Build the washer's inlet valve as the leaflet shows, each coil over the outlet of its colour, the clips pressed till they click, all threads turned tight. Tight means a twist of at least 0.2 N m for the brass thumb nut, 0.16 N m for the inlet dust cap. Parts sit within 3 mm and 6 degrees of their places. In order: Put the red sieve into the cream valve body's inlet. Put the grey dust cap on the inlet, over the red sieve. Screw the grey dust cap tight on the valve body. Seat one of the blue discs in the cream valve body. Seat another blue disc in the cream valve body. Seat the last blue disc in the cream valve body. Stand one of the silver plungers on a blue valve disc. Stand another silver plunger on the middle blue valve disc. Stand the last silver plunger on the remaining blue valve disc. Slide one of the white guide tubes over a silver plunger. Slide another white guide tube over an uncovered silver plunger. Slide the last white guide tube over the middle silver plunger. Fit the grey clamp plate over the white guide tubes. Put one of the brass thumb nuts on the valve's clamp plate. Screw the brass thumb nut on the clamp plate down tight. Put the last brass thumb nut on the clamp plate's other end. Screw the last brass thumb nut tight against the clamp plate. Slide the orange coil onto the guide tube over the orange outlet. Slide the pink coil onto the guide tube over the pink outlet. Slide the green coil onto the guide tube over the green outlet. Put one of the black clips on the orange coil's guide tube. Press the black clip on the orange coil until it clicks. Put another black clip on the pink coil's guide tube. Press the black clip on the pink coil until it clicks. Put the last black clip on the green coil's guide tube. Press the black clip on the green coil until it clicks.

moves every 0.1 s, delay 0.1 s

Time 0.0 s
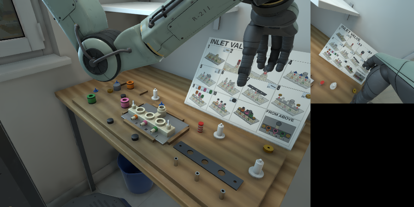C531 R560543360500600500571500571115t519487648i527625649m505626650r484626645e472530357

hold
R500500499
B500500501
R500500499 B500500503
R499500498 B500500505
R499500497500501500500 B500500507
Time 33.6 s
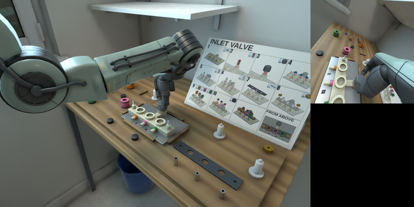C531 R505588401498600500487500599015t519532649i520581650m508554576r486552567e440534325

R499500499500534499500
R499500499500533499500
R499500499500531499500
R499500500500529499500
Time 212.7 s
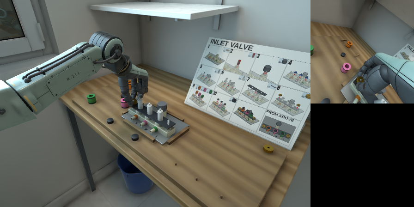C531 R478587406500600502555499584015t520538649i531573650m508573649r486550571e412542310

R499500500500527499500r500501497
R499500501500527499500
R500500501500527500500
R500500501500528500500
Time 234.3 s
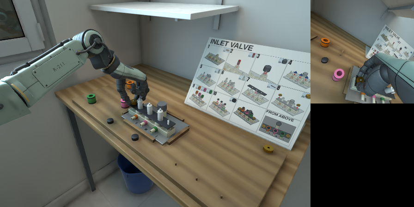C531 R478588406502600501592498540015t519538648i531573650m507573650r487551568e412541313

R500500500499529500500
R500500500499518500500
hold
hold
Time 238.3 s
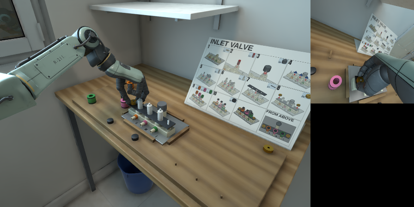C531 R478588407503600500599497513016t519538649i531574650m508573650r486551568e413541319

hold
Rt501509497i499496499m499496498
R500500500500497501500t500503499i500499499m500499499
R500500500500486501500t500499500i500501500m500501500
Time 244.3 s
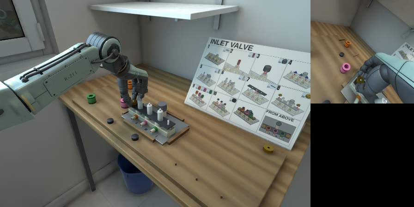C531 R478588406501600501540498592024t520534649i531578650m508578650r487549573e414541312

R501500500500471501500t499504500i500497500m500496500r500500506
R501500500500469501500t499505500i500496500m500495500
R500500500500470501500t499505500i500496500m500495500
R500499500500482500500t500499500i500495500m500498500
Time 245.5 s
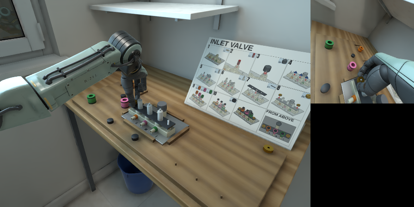C531 R477588406500600501526499597014t515539648i531571649m508575650r487548573e416541313

R501499500500528500500t508522493i498492498m499487495r500501497
R501499500500528499500t510522493i498493498r500501497
R501499500500528499500r500501497
R501499500500527499500t511522493m499487494
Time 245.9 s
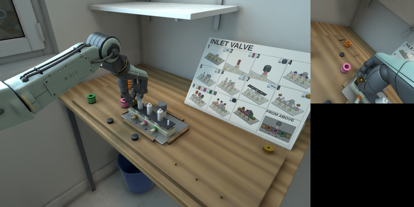C531 R477588407501600501563498577013t514540648i531570649m508575650r487550570e412542310

R501499500500527500500t513522493r500501498
R502499499500528500500
R502499499500530500500
R501500499499531500500t516523493i497493497r500501499
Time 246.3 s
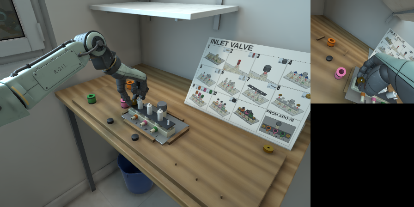C531 R478588406502600501589498545014t513540648i532572650m508573650r487551568e412541313

R500500501499530500500
R500499502499523500500t516523492i497488495m500493497
R500499502500512500500
hold
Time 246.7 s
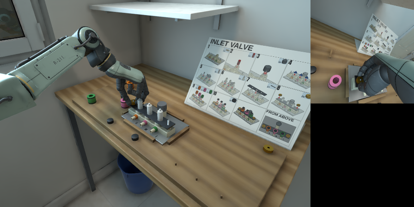C531 R478588406502600501599498515013t518539649i531572649m507571649r487552567e413541319

hold
R500500499500500500500
hold
hold
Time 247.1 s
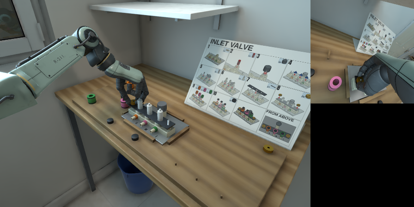C531 R477588406503600501599497514013t519539648i532573649m507572649r487552567e413541318

hold
R501500500t509519494i497490497m500493498
R501500501499498501500t504508498i499496499m500497499
R500500501499487501500t500500499i500501500m500501500
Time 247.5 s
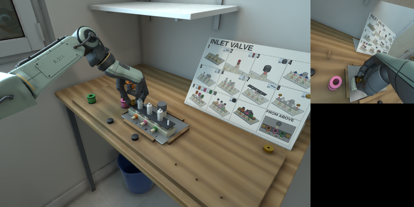C531 R477588406502600500598498519015t519539649i532573650m507572649r487552567e413541319

R500500501500474500500t500499500
R500500500501470500500i500501500m500501500
R500499500501471500500t499500500i500501500m500501500
R500500500500472500500t500499500i500502500m500502500
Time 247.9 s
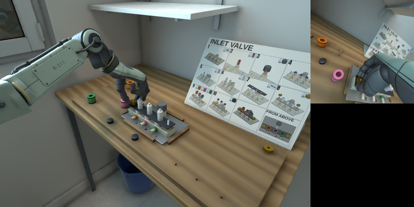C531 R478588406502600501584498555019t520536649i532575650m507574649r487552567e411542312

R500500500500473500500t500498500i500503500m500503500
R500500500501474500500i500502500m500503500
R500500499501474500500m500501500
R500501499500473500500i500499500
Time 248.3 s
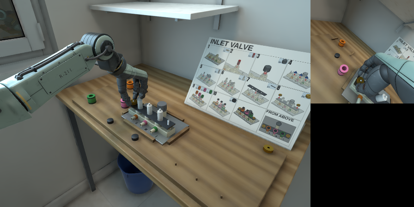C531 R478588407501600502554498584023t520534649i532577650m507577649r487552567e412542310

R500501499500472500500t500499500i499500500r500498505
R500501499500472501500m501501500r500498506
R501500500500471501500t500504500i499497500m501498501r500497512
R501500500499469501500t500506500i500496501m501496501
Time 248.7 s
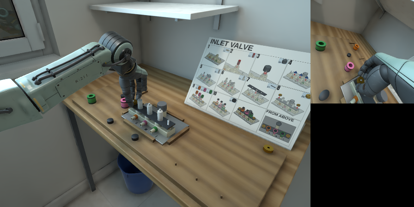C531 R478588407501600502513498599023t520535649i531577650m508577650r487549574e418541314

R501500500499470500500i500496500
R501500500500482500500t499500500i500494500
R500500500500494501500t500510497i499496498m500496498r500501499
Rt501519494i498492497m499493496r500500496
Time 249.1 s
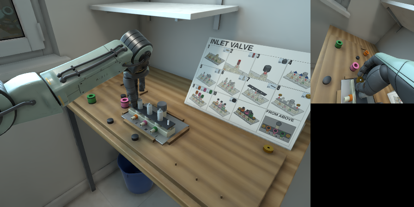C531 R478588407500600502484498599017t520537649i531573650m508573650r487548579e424539319

R499500499499503500500t501519494
R500499500500513500500r500500496
R500499501500523500500r500500497
R500499500500528500500t504518494i499492497m500492497r500500497
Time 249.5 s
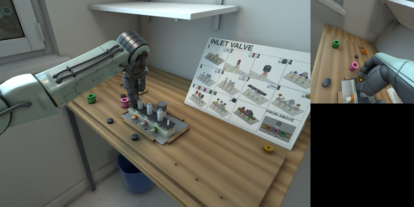C531 R478588406500600502503498600016t517538648i531573650m508574649r487548575e420540316

R500499500500530500500t506520494i499491497m500491497r500501497
R500499501500529499500t508523493i498490497m500489496r500501497
R500499501500528499500t509523493m499487495r500501497
R500499500500528499500t510523493m499488495r500501497
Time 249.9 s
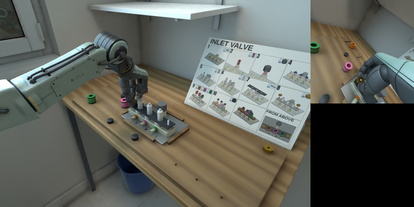C531 R478588406500600501546499589014t514539648i531571650m508574650r487549571e413542311

R499499500500528499500t511523493r500501497
R500500500500527500500
R501500500500527500500t511522493r500502499
R502500500500528500500
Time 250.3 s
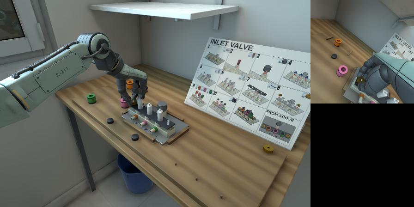C531 R477588407501600501578498563013t513540648i531570649m508575650r487551568e411542311

R502500499500529500500t514522493m499486494
R502500499499530500500
R502500498499531500500t518522492m499485493
R502500497499525500500
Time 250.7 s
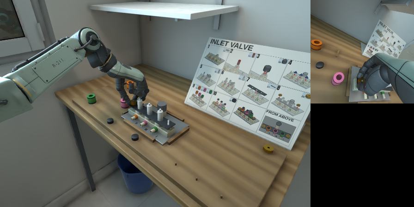C531 R477587408502600502598497519006t527545647i530565648m508576650r487552568e413541317

R502500496499512500500t506521492i499499499m500484493
Rt493514495i499497499m500487495
Rt491510497
hold
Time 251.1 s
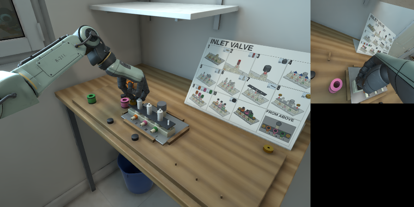C531 R478587408503600502599497513000t530552645i529567648m508573650r487552568e413541319

R500499499500500500500t492510496i500494498m499488495
Rt492510496
R499501497i499493498
Rt493506498i499496499m499493498
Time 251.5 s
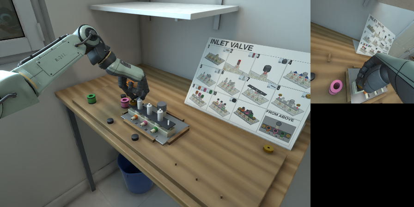C531 R479586409503600503599496513000t528552645i530566648m508569648r487552568e414540320

Rt493501500i500498500m500496499r500499501
R497502496t493499501i500499500m500497500r500499502
R497504494498500502500t492495501i500502500m500500499r500498504
R496505493497497502500t492487502i500507500m500506500r500497508
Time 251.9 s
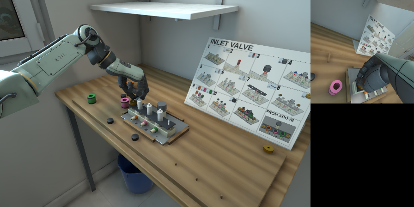C531 R478586409503600502599497513000t528552646i530568649m508570649r487551570e414540320

R496505493497484501500t491482503i501510501m500508501r500497508
R497505493498472501500t490480504m500508501r500499507
R498504492499469501500t488480504
R499503494500470501500t489485502m500501500
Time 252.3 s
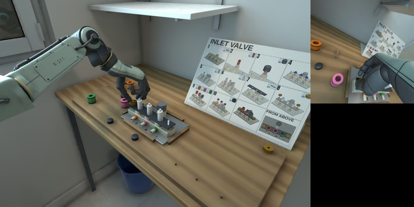C531 R477587406502600501586498550027t519532649i531578650m508579650r487548579e412541313

R500502498500471501500t495495500
R500502500500472500500t501503500
R500501500500473500500t503505500
R500500500501474500500t503504500
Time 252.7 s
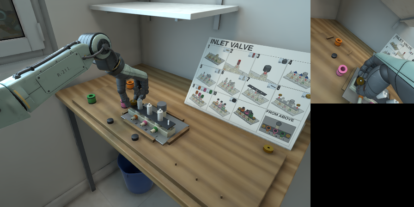C531 R478588407502600501558498582026t518532649i531578650m508578650r487548580e412542310

R500500499501473501500
R500500499500472501500
R501500500500472500500t500501500i500499500
R501500501500471500500t500505500i500495500m500496500
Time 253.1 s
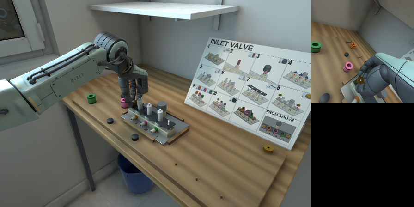C531 R478588406501600502518498598025t519533649i531577650m508578650r487548580e416541313

R500501500500469501500t500501500i500494500m500495500
R500500500500470501500i500494500m500495500
R501500500500482501500i500495500m500495500
Rt500507498i499497499m500499499
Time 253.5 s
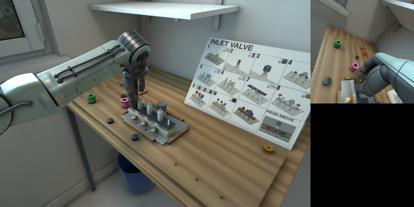C531 R478588407500600503484497599019t519534649i531572651m508572650r487548580e424539319

Rt501516496i498494497m500496498r500501497
R499499499499504500500t502523493i498490496m499493496r500500496
R500499500500514500500t502516495i499492497m500494497
R500499501500524500500t503515496r500500497
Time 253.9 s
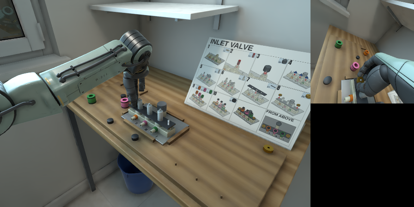C531 R478588406500600502494498600015t518538648i531572650m508572649r487548576e422540317

R499499500500529500500r500500497
R499499500500530500500m499493497r500500497
R499499499500529499500t508517495i497491497m499491496r500501497
R500499499500528499500t511520494i497490496m499488495r500501497
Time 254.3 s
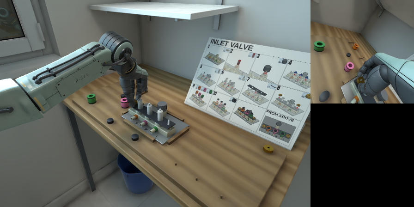C531 R478588406500600502542498591015t513538648i531571650m508573649r487549572e414541312

R499499500500527500500t512521493i497489496r500501497
R499499500500527500500r500501497
R499499500500528499500t514521494m499491496
R499499500500528499500
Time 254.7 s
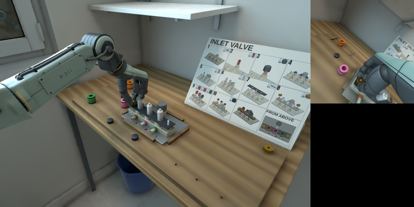C531 R477588407501600502572498570014t516539648i531570649m508574649r487550568e411542310

R500500500500528500500m499488495r500501499
R501500499499529500500
R501500498499530500500
R502500498499530500500t508521493i498494498m499485494
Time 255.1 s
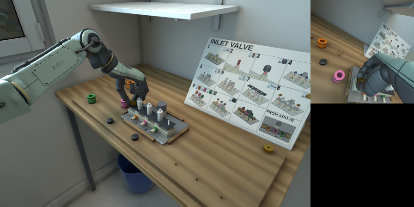C531 R477588408502600501596498528011t522540648i530565648m508576650r487551568e412541315

R502500496499523500500
R501500495499511500500t500516495i499497499m499483493
Rt496514495
hold
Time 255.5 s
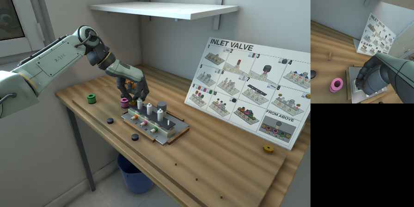C531 R478587408503600501599497513006t527544647i529564647m508574650r487551568e413540320

R500499499500500500500
Rt495515495i500498500m499483492
hold
Rt495516494m499482492
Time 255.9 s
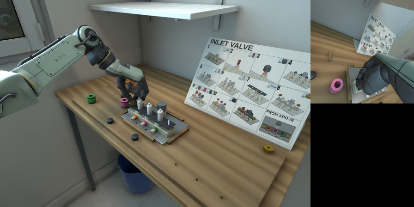C531 R478587409503600502599497513005t525543647i529562648m507573650r487551568e413540320

hold
R500500499500500500500t494517494
Rt494515495i500496498m500483492
hold
R500499498
R500500500500500500500
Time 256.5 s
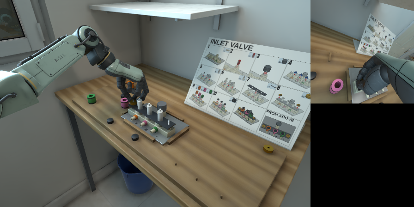C531 R478587409503600502599496513004t524543648i529559646m508573650r487551568e413540320

Rt493516494
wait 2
R500500498t495513496m499487494
R499501494499500501500t499504499i500499500m500496498
R499502491498500502500t501500500i500501500m500501500
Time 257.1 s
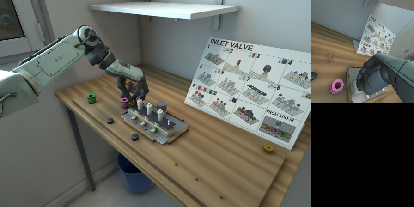C531 R478587409503600502599496513005t524542648i529559646m508573650r487551568e413540320

R499502492t499499500
R499502494498500501500i500502500
Rt497499499m500499499
Rt497497499i500504500m500501499
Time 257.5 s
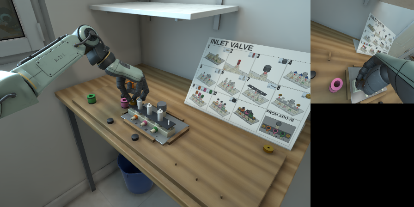C531 R478587408503600501599497513008t525541648i530561646m509576651r487551568e413540320

Rt496492500i501513502m500505499r500499503
Rt495489500i502520503m499507499r500498507
Rt494490501i501522504m499505500r500497508
Rt497496501i500513502m500501500r500499507
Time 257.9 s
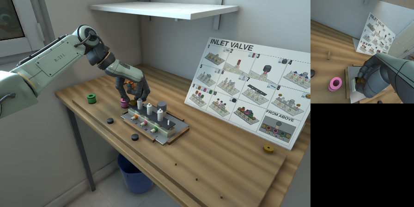C531 R478588406502600500599498513032t520530648i531580649m508582650r487549574e413541319

Rt500501501i500501501m500498500r500500505
Rt501503500i500496500r500500503
Rm500499500
R500499500r500500501
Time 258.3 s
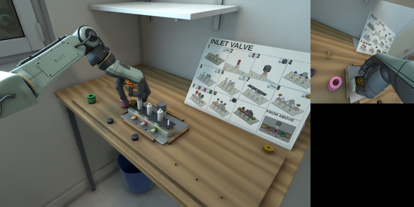C531 R478588407502600500599498513031t519531649i531581650m508581650r487548579e413541319

hold
R500498500
R500496500
R500493500
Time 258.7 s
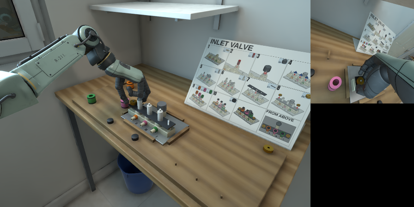C531 R478587407502600500599498513030t519531649i531581650m508581650r487549580e413541319

R501487499
R504480498500499500500t500498500i500502500m500502500
R514475493500497500500
R525475487500496500500m500502500
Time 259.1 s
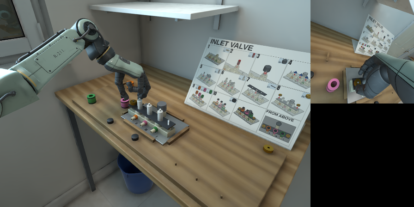C531 R480578405502600501599498516033t519530649i531582650m508582650r487549580e414540320

R534483481500496501500
R541493477500496500500
R543501476499495500500
R543506477499495500500
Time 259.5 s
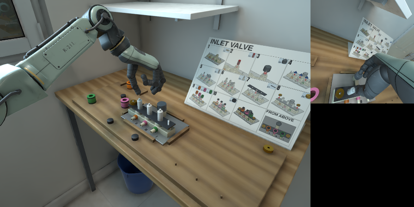C531 R498574396501600500597499523034t519529649i531583650m508583650r487549580e419540319

R543508477500496499500
R542508477500496499500
R542508477500496499500
R543508477500495499500
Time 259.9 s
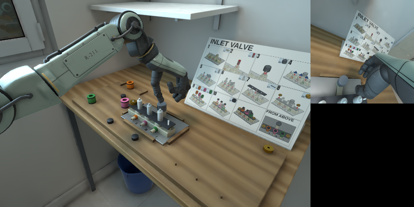C531 R518578387501600500596499529034t519529649i531583650m508583650r487549580e426539319

R543507477500495500500
R543508477500496500500
R542508477500496499500
R542508477500496499500
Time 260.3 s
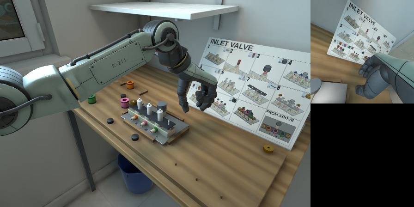C531 R535581379500600500593500536034t519529649i531583650m508583650r487549580e437536320

R542507477500496499500
R543507477500495499500
R543508477500495499500
R543508477500496499500
